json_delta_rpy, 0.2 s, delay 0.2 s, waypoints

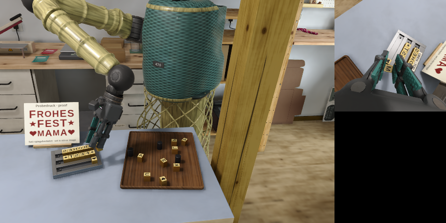R 718 57 942, 43 -18 -88, -41 -91 -1, 21. Base. Camera 1269 606 1460, -79 -40 -47, -48 88 4

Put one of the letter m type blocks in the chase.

{"arm": {"position": {"x": 33.8, "y": -20.4, "z": -18.0}, "rotation": {"roll": -1.0, "pitch": -1.6, "yaw": -14.0}, "grip": 0.00}, "base": {"forward": 0.2, "left": 0.0, "turn_left": 0.1}}
